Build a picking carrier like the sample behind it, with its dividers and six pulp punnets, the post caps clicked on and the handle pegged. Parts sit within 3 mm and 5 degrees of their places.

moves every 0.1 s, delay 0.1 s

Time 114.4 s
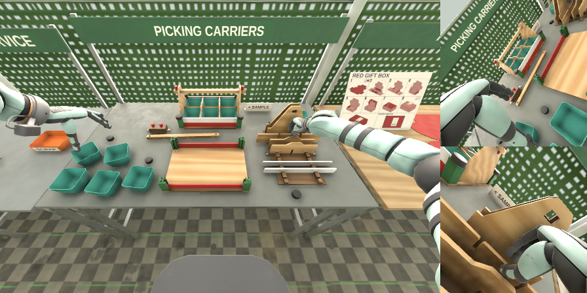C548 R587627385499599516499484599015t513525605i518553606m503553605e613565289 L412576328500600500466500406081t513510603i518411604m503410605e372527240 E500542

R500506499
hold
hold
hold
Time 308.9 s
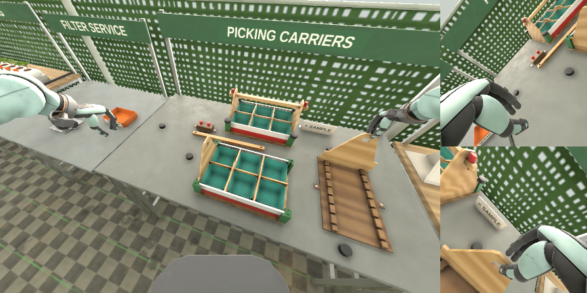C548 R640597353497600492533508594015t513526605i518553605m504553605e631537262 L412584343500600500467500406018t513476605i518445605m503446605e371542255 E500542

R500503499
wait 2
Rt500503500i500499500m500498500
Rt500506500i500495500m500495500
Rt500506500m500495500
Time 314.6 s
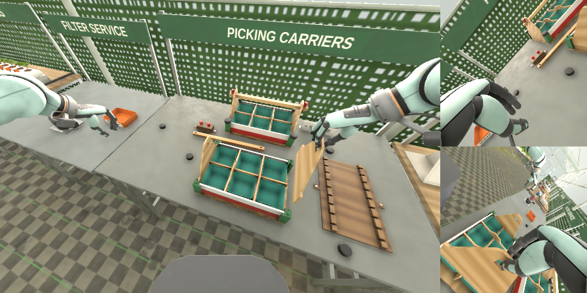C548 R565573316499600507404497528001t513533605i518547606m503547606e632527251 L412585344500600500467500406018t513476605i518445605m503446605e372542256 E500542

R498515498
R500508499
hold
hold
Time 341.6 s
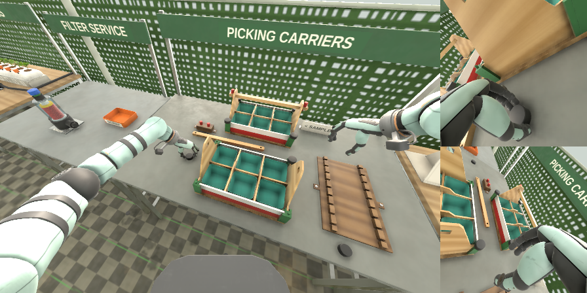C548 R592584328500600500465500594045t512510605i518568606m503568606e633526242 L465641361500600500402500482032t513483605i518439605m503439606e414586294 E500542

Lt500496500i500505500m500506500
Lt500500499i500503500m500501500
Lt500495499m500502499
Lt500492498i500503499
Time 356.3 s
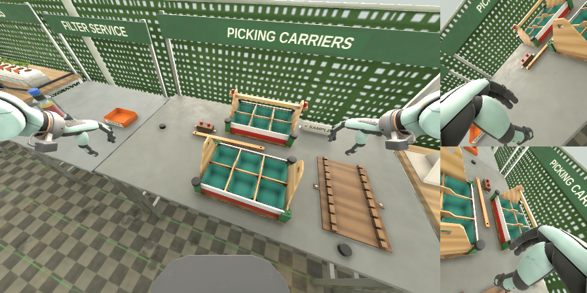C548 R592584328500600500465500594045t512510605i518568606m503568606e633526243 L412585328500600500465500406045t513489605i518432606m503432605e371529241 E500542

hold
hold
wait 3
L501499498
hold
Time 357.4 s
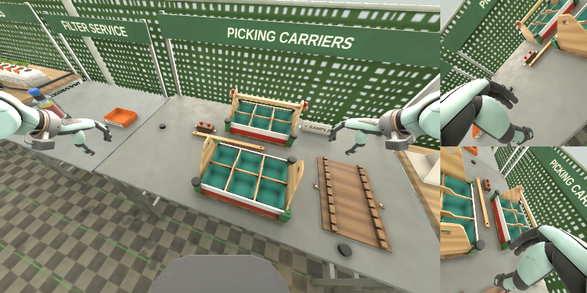C548 R592584328501600500465500594045t512510605i518568606m503568606e633526242 L412584328500600500466500406045t513489605i518432606m503432605e371529241 E500542

B491502467
B487503452
B484504442
B482504437
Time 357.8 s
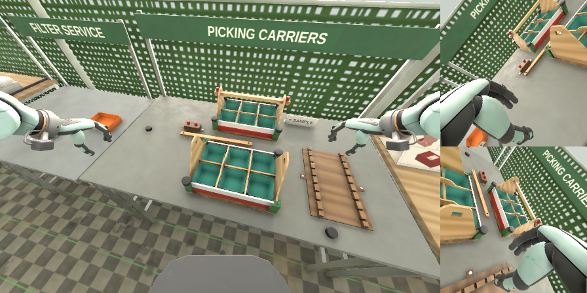C548 R592584328501600500465500594045t512510605i518568606m503568606e633526242 L412584327500600500466500406045t513489605i518432606m503432605e371528240 E500542

B483504438
B485504444
B487503454
B491502468
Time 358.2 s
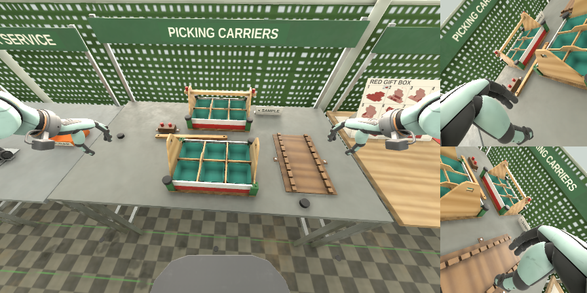C548 R592584329500600500465500594045t512510605i518568606m503568606e633526243 L412584328500600500466500406045t513489605i518432606m503432605e371529242 E500542

B496501485
hold
hold
hold
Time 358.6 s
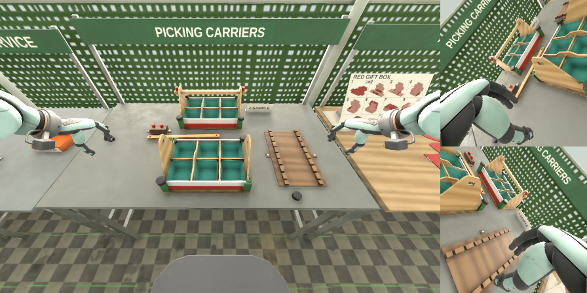C548 R592584328500600500465500594045t512510605i518568606m503568606e633526243 L412585328500600500466500406045t513489605i518432606m503432605e371529241 E500542

hold
hold
hold
hold
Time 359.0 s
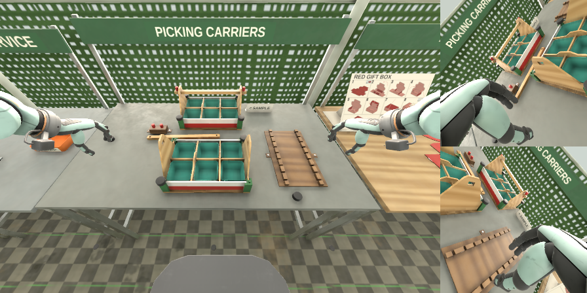C548 R592584328501600500465500594045t512510605i518568606m503568606e633526243 L412584328500600500466500406045t513489605i518432606m503432605e371529241 E500542

hold
R498503498500496500500i500501500m500501500
R497507496500492500500
R495512493500488500500
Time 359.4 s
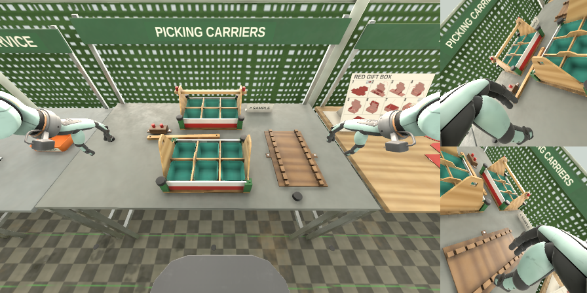C548 R591587327501600500457500590045t512510605i518568606m503569606e633527243 L412584328500600500466500406045t513489605i518432606m503432605e371529241 E500542

R494516492500485500500
R493517492500483500500
R493517492500483500500
R493517492500483500500
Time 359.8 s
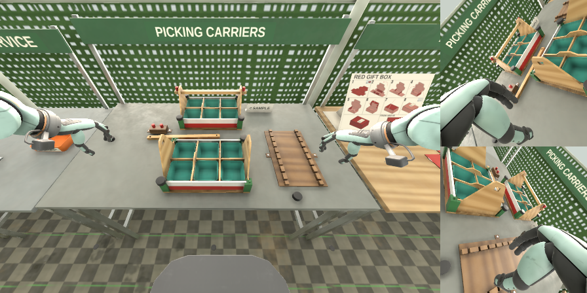C548 R588594324501600500438500578046t512510605i518569606m503569606e634528245 L412584328500600500466500406045t513489605i518432606m503432605e371529241 E500542

R493517491500483500500
R493517491500483500500
R493518492500482500500
R493518492500482500500
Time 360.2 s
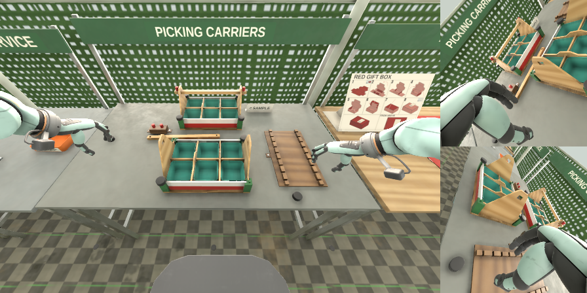C548 R585603321500600500419500559046t512510605i518569606m503569606e634530249 L412584328500600500466500406045t513489605i518432606m503432605e371529241 E500542

R493517492500483500500
R492517492500483500500
R493517492500483500500
R493517491500483500500
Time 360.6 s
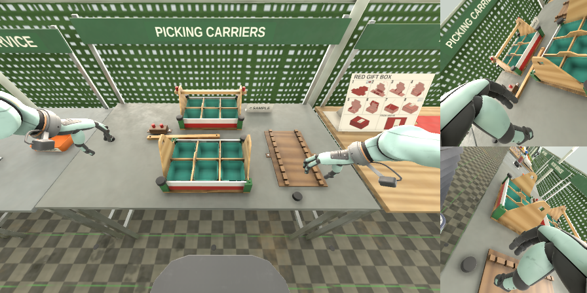C548 R581611318500600500406500535046t512510605i518569606m503569606e633534254 L412584328500600500466500406045t513489605i518432606m503432605e371529241 E500542

R493517491500483500500
R493518492500483500500
R493520493500483500500e496510517
R494526493500486500500
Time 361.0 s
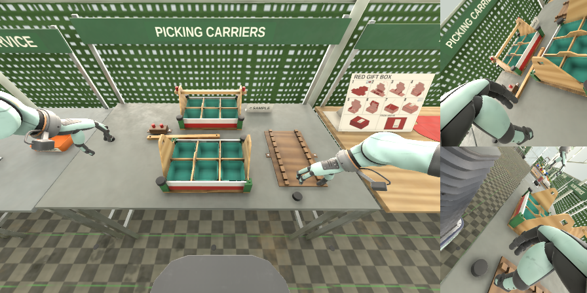C548 R578620314500600500400500509046t512510605i518569606m503569606e632539261 L412584328500600500466500406045t513489605i518432606m503432605e371529241 E500542

R496531495500490500500
R498527497500495500500
R499518498
R500508498
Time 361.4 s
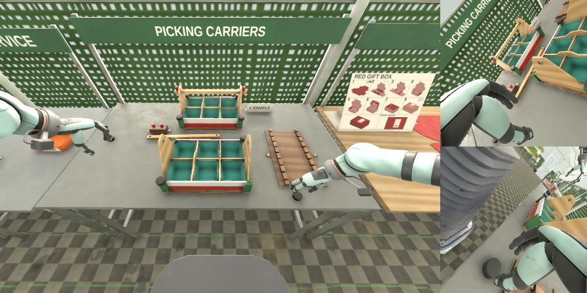C548 R577632313500600500400500500046t512510605i518569606m503569606e631545265 L412584327500600500466500406045t513489605i518432606m503432605e371528240 E500542

hold
hold
hold
R500505499
R500510499
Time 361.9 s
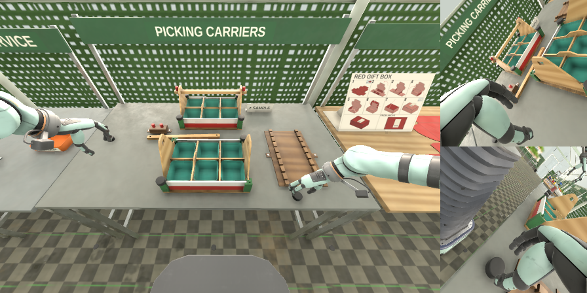C548 R577633313500600500400500500046t512510605i518569606m503569606e631546266 L412584327500600500466500406045t513489605i518432606m503432605e372528241 E500542

R501512499
R501512499501500499500
R500511498
R500509499
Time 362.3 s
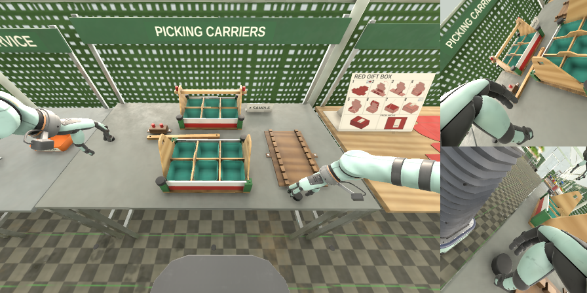C548 R577639313500600500400500500046t512510605i518569606m503569606e630550267 L412584327500600500466500406045t513489605i518432606m503432605e371528241 E500542

R500505499
hold
hold
hold
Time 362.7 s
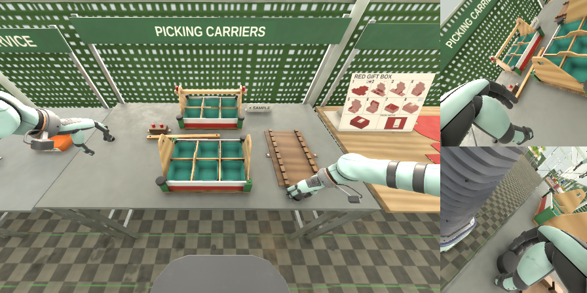C548 R577641313501600501400501500046t512510605i518569606m503569606e630551268 L412584327500600500466500406045t513489605i518432606m503432605e371528241 E500542

Rt500505500i500495500m501495500
hold
Rt500505500i500495500m500494500
Rt500504500i500494500m500494500
Rt500504500i500493500m500494500
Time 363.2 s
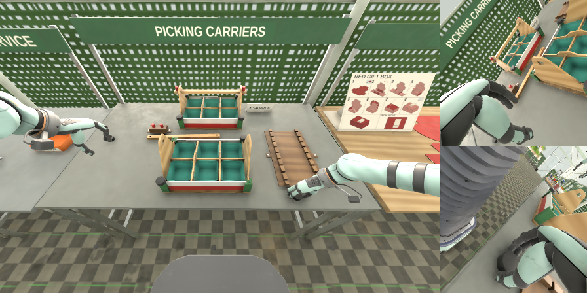C548 R577641313501600501400501500034t512516605i518563606m503562606e630551268 L412584327500600500466500406045t513489605i518432606m503432605e371528241 E500542

Rt500504500i500493500m500494500
Rt500499500i500493500m500494500
Rt500503499i500497499m500499499
Rt501508499i499496499m500499499
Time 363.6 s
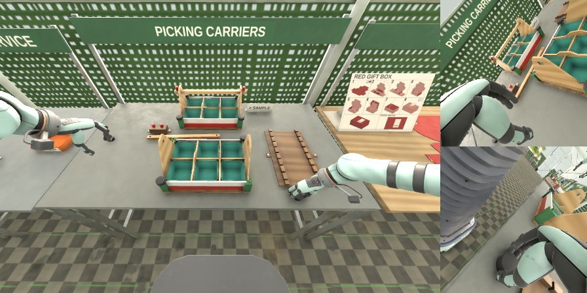C548 R577641313501600501400501500029t512515605i518556606m503557606e630551268 L412584327500600500466500406045t513489605i518432606m503432605e372528241 E500542

Ri499498499
Rt501509499i499496499m500498500
hold
Ri500495499m500497499
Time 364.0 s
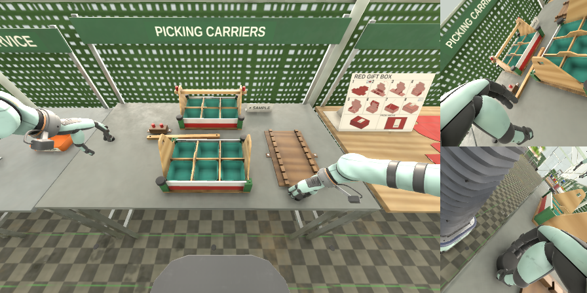C548 R577641313501600501400501500028t513517605i517558606m503558606e630551268 L412584327500600500466500406045t513489605i518432606m503432605e371528241 E500542

Rt500507499
hold
R500495499
R500488499
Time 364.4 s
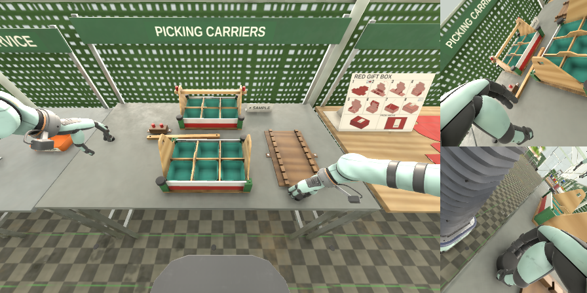C548 R577640313501600501400501500028t513517605i518557606m503558605e630550267 L412584327500600500466500406045t513489605i518432606m503432605e371528241 E500542

R500481500
R500476499e500486498
R499471499
R496465500
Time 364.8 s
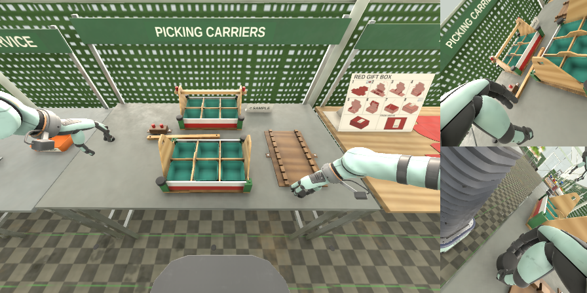C548 R577631313501600501400501500028t513517605i518557606m503558605e631544265 L412585328500600500466500406045t513489605i518432606m503432605e371529241 E500542

R487467501
R474476503
R462484505499499501500
R454488506
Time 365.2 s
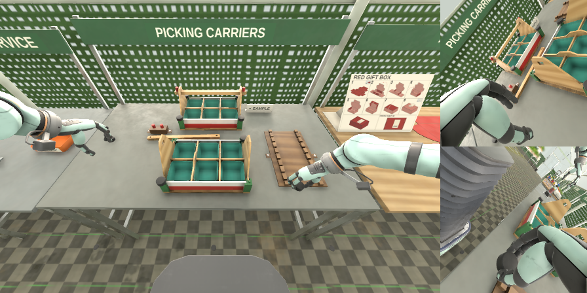C548 R566620315500600500400500500028t513517605i518557606m503558605e629541268 L412585328500600500466500406045t513489605i518432606m503432605e371529241 E500542

R451489506500500501500e483499531
R451489505
R451489505
R452489505
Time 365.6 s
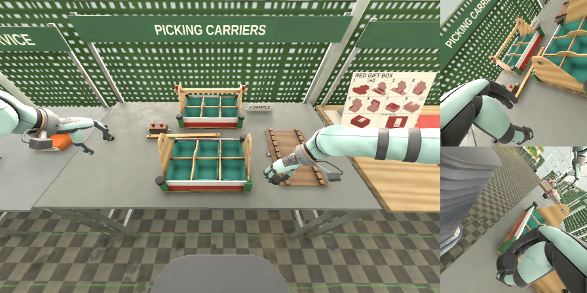C549 R544615317500600500400500499028t512517605i518557606m503558605e621539281 L412583327500600500466500406045t513489605i518432606m503432605e372528240 E500542

R458493504
R467500503
R479507502e482504517
R491512500e492506508
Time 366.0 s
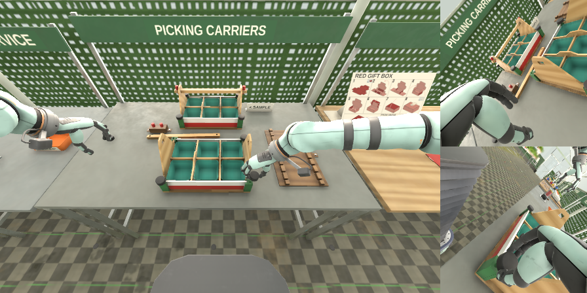C548 R529615319500600500400500499028t512517605i518557606m503558605e611540292 L412584327500600500466500406045t513489605i518432606m503432605e372528240 E500542

R499510499e496508504
R501505499e500505501
Re501502500
hold
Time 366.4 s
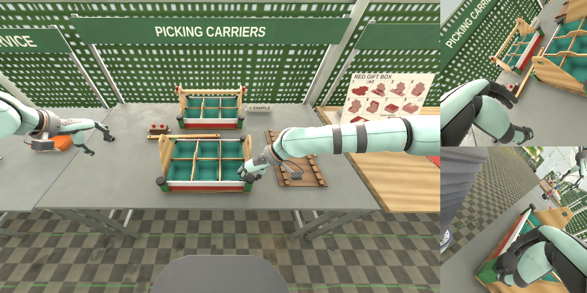C548 R529619319500600500400500500028t512517605i518557606m503558605e610542293 L412584327500600500466500406045t513489605i518432606m503432605e372528241 E500542

hold
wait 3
R502499499
hold
hold
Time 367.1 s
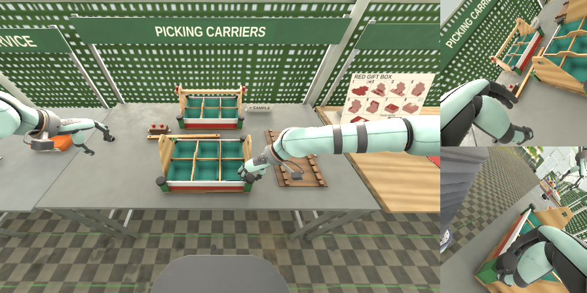C548 R529619319500600500400500500028t512517605i518557606m503558605e611542293 L412584327500600500466500406045t513489605i518432606m503432605e372528241 E500542

R500498498
R500499498500500501500t499509498i500494498
R501502499500500502500t500514497i500491498m500496499
R502504499500500502500t500517496i500490497m500495499
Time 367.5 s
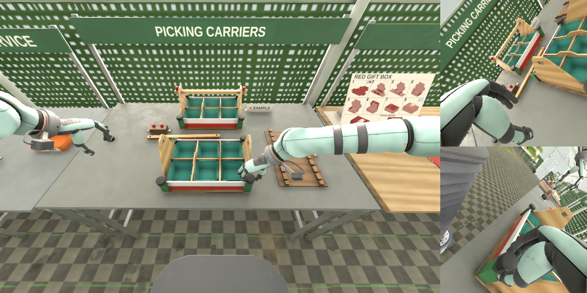C548 R529620319498600500400498499027t512517604i518557605m503558605e611543292 L412584327500600500466500406045t513489605i518432606m503432605e372528241 E500542

R501504499500500502500t501517496
R501503499i499490497m501494498
R500502499
R500502499
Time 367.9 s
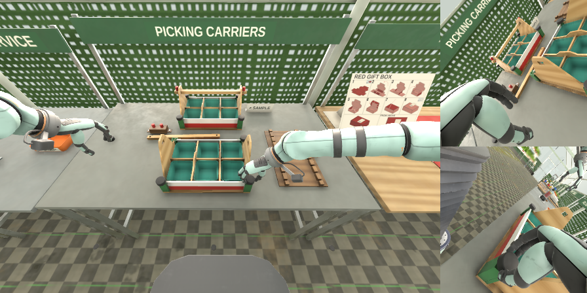C548 R529621319496600500400496499026t511518604i518556605m504558605e611545292 L412584327500600500466500406045t513489605i518432606m503432605e372528241 E500542

R501503499
R501503499
R501503499t503516497m500495499
hold
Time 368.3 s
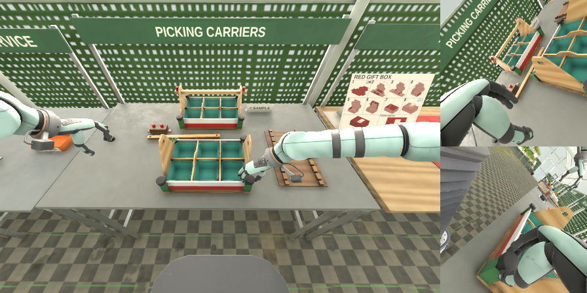C548 R529622319496600500400496500026t511518604i518556605m504557605e611546293 L412584328500600500466500406045t513489605i518432606m503432605e372529241 E500542

hold
R501501498500500501500
R501499498501500502500
R501497498502500502500t504516496
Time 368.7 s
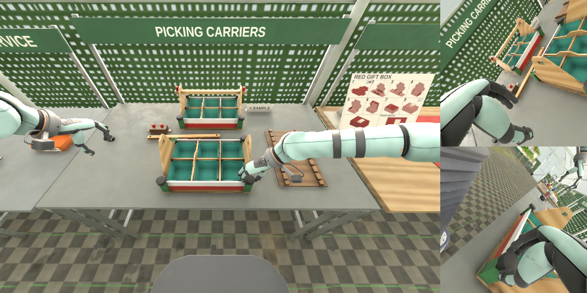C548 R529622319495600501400495500026t511518604i518556605m504557605e612546292 L412584328500600500466500406045t513489605i518432606m503432605e372529241 E500542

R501496498502500502500
hold
R501498498
R501500499
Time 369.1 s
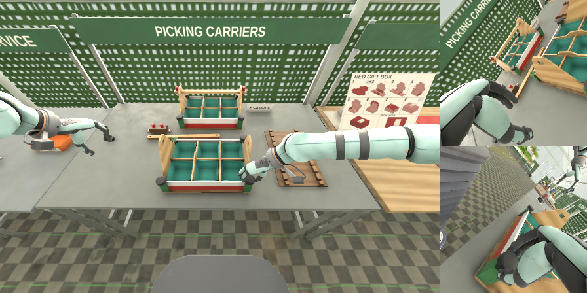C548 R529621319493600502400493500026t513518604i518557605m504557606e613546291 L412584327500600500466500406045t513489605i518432606m503432605e372528241 E500542

R501502499
R501503499
R501502499
R501502499
